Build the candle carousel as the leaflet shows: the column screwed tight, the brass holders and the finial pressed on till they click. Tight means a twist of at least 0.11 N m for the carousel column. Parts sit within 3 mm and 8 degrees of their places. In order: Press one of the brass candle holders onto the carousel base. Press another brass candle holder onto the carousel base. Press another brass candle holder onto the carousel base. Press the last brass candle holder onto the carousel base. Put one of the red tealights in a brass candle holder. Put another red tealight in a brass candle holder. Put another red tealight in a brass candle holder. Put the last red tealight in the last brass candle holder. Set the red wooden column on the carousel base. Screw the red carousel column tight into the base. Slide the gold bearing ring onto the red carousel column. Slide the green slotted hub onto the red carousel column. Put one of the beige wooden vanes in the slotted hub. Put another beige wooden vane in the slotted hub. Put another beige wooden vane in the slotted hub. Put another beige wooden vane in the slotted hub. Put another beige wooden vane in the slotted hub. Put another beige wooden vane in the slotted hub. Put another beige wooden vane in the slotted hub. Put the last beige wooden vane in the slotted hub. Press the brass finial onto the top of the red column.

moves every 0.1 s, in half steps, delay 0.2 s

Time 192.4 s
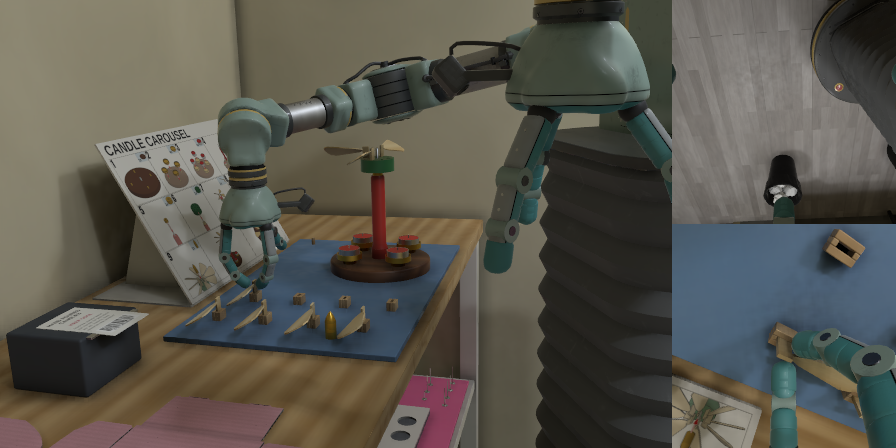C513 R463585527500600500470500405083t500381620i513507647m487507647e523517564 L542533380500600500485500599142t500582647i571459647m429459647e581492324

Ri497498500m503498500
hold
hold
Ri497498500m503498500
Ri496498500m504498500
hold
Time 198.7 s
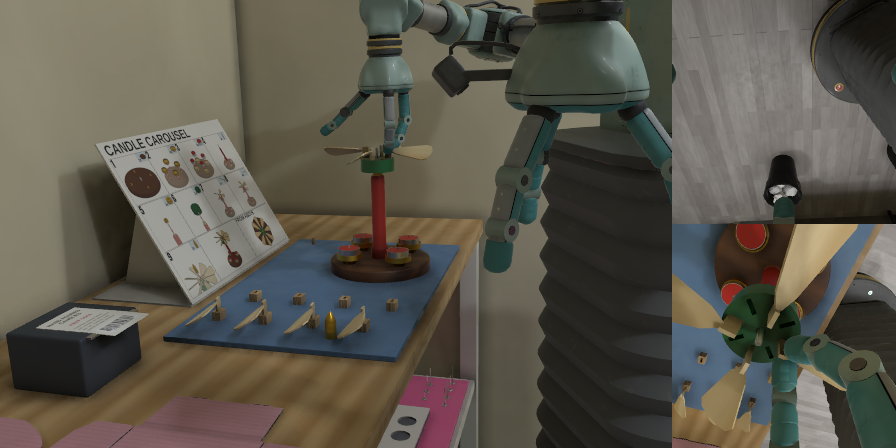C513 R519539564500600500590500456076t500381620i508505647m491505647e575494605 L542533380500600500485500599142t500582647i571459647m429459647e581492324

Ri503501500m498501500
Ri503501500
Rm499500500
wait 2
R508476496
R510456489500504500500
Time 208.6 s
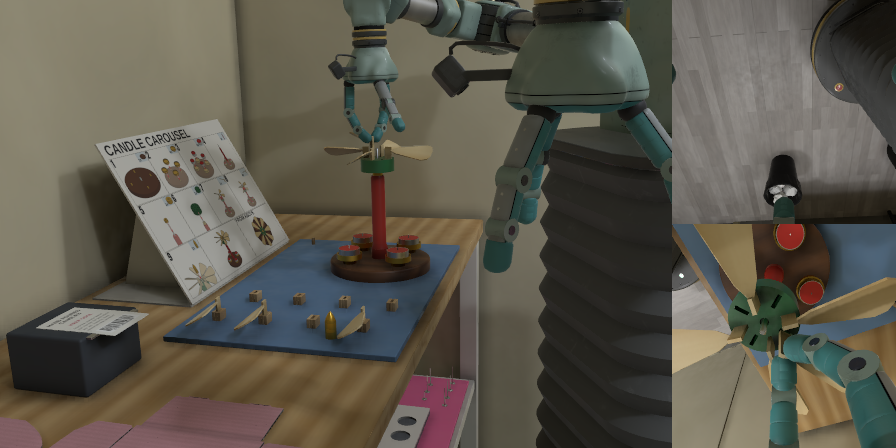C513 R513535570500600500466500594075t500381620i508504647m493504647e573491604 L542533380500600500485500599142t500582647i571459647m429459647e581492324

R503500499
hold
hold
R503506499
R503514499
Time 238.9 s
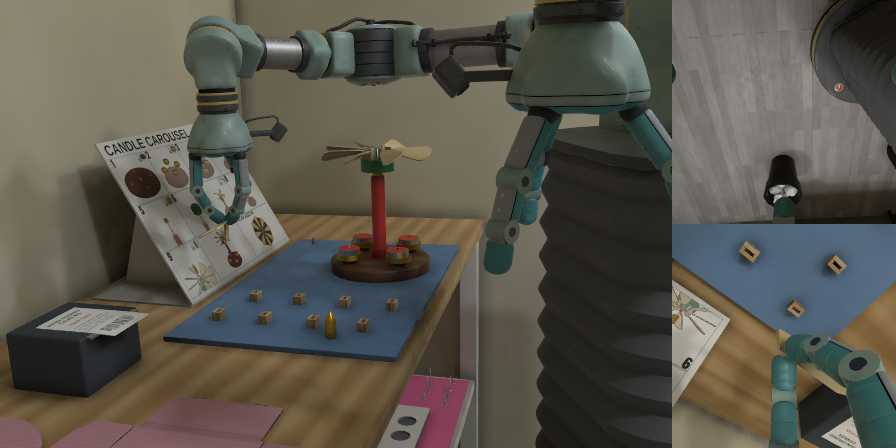C513 R457553515499600500491500400075t500381620i508505648m493504647e515499556 L542533379500600500485500599142t500582647i571459647m429459647e581492324

R607428610501400498500
R611428605501400498500
R615428600501398498500
R618428595501398498500
R620428591501398498500
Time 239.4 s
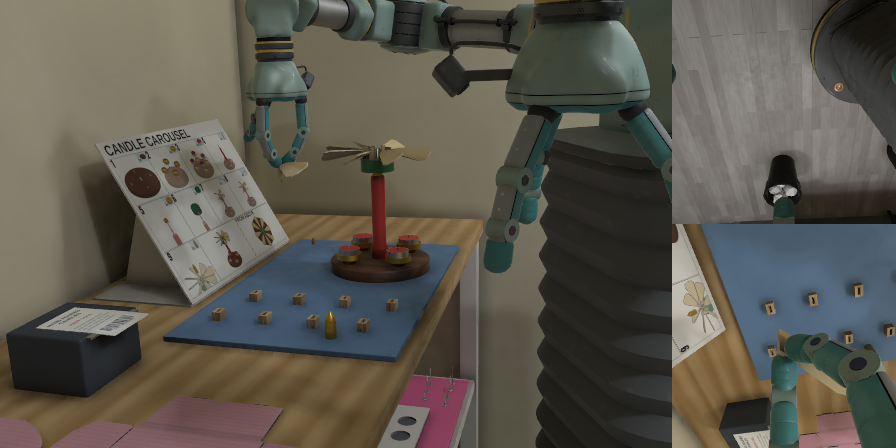C513 R477537537499600500556501417075t500381620i508505648m493504647e533488580 L542533380500600500485500599142t500582647i571459647m429459647e581492324

R623428588501398498500
R625432582501398498500
R628442579501400498500
R617476569501410498500
R593532554501430498500
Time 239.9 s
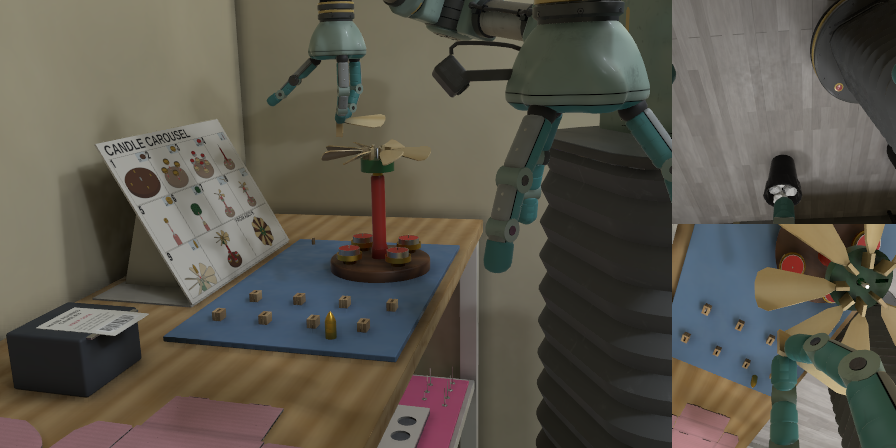C513 R501523556499600500597501476075t500381620i508505648m493504647e557483597 L542533380500600500485500599142t500582647i571459647m429459647e581492324

R562576534501452498500
R532588516
R513568505501490498500
R504536501
R503512499
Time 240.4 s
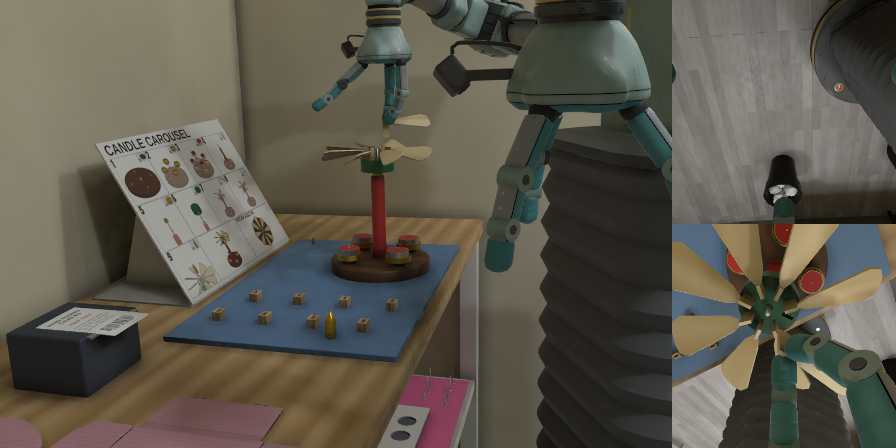C513 R519529567500600499597501524075t500381620i508505648m493504647e575492605 L542533380500600500485500599142t500582647i571459647m429459647e581492324

hold
hold
hold
hold
hold
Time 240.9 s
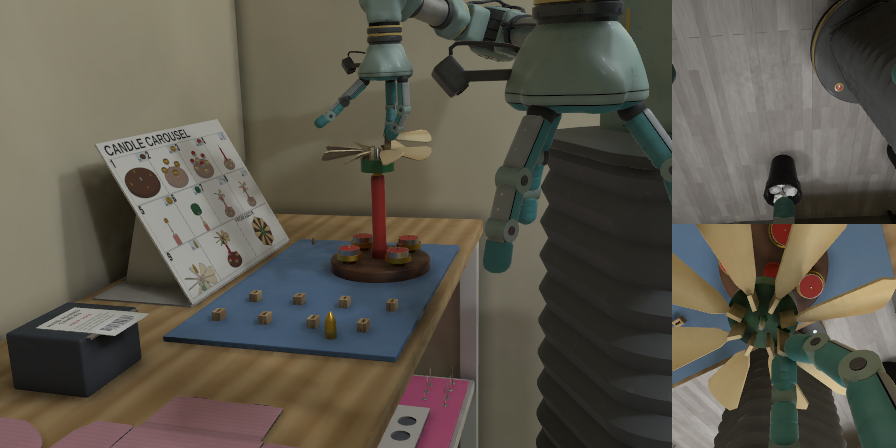C513 R519534567500600500597500525075t500381620i508505648m493504647e576493605 L542533380500600500485500599142t500582647i571459647m429459647e581492324

R501498498
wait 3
R503500497504496501500
R503502497506492502500
R503504497506492502500
R503506499
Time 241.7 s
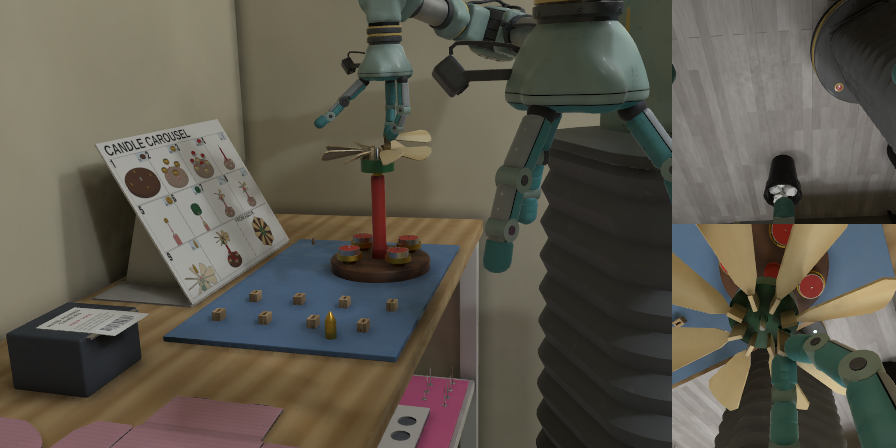C513 R519534567500600500597500525075t500381620i508505648m493504647e576493605 L542533380500600500485500599142t500582647i571459647m429459647e581492324

R503508499
R503508499
R503506499
hold
hold
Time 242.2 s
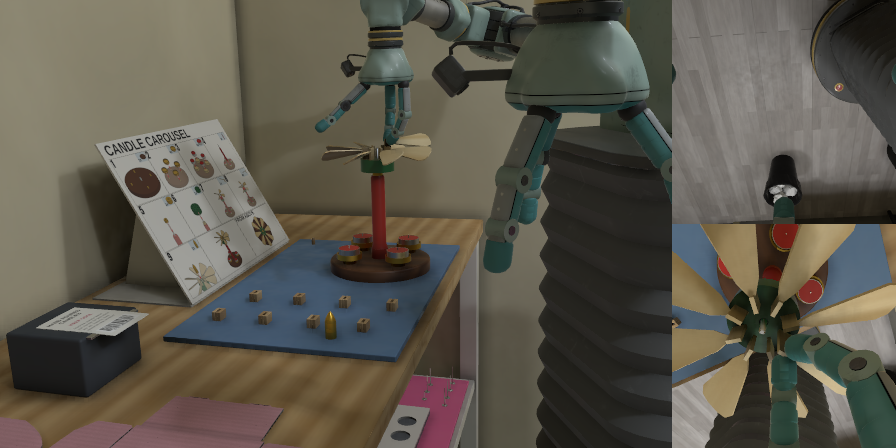C513 R519536567499600502596500528075t500381620i508505648m493504647e576494605 L542533380500600500485500599142t500582647i571459647m429459647e581492324

hold
R502506501500486500500
R501514503500472500500
R500514506500462500500
R502506507500462500500
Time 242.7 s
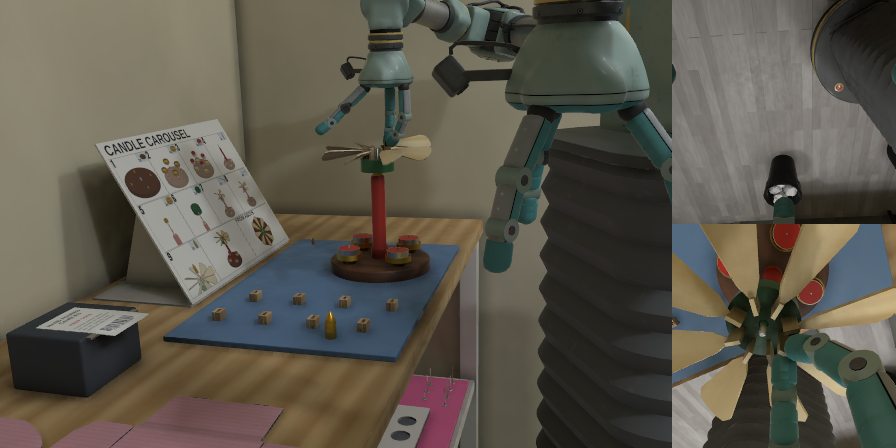C513 R519537567499600502595500531075t500381620i508505648m493504647e576494605 L542533380500600500485500599142t500582647i571459647m429459647e581492324

R500500504500472500500
hold
hold
R503496499
hold
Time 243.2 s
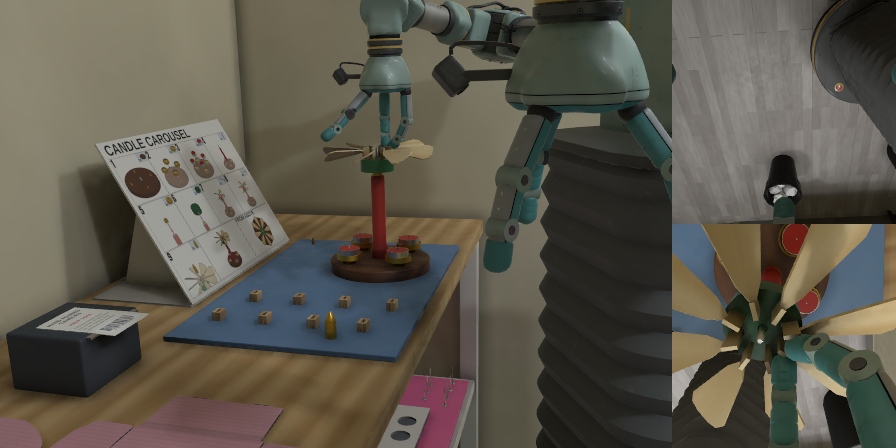C513 R519539568499600502586500550075t500381620i508505648m493504647e577495605 L542533380500600500485500599142t500582647i571459647m429459647e581492324

hold
Ri503502500m497502500
hold
Ri503502500m497502500
Ri503502500m497502500
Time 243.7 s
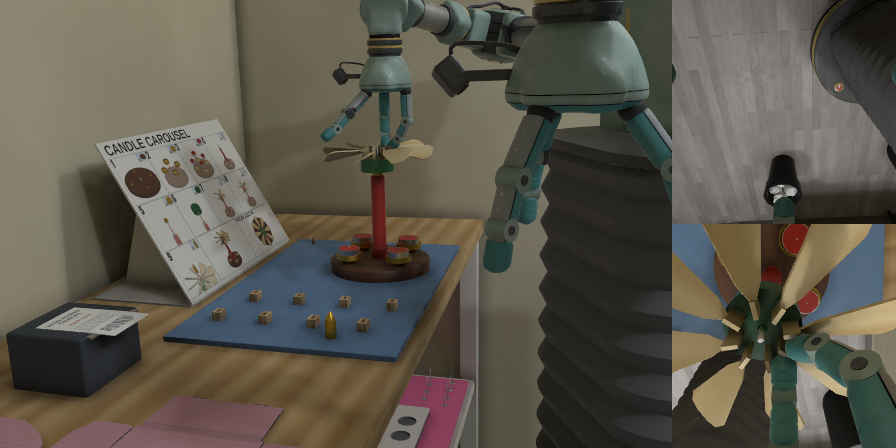C513 R519538568499600502586500550077t500381620i509505648m492505647e577494605 L542533380500600500485500599142t500582647i571459647m429459647e581492324

Ri502501500m497502500
hold
Rm498501500
Ri501500499
hold
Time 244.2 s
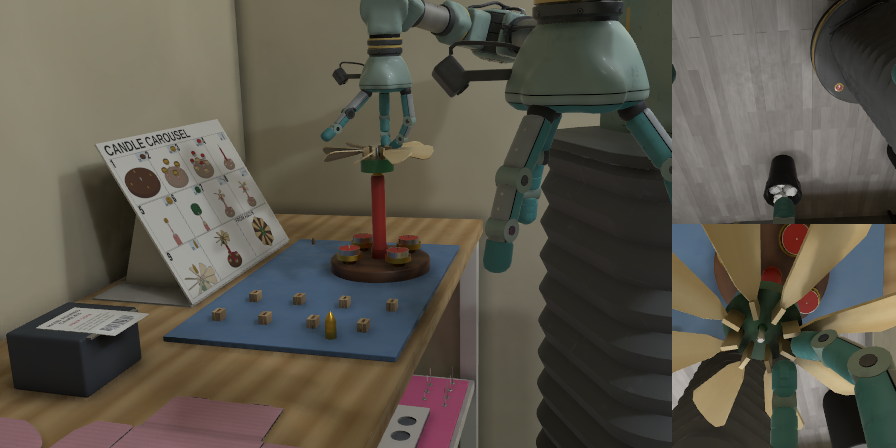C513 R519538568499600502586500550082t500381620i512507648m488507647e577494605 L542533380500600500485500599142t500582647i571459647m429459647e581492324

hold
hold
R506482502
R509466503
R511452504
R513452505
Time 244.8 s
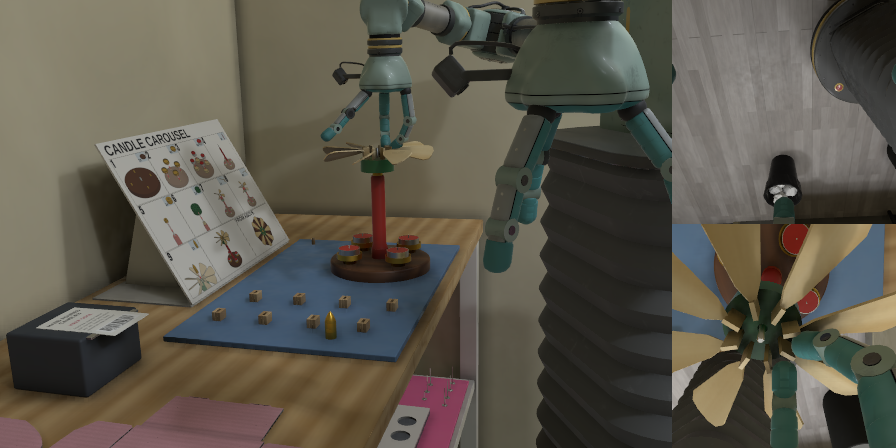C513 R519538568499600502586500550083t500381620i513507647m487508647e577494605 L542533380500600500485500599142t500582647i571459647m429459647e581492324

R509464503
hold
hold
hold
hold
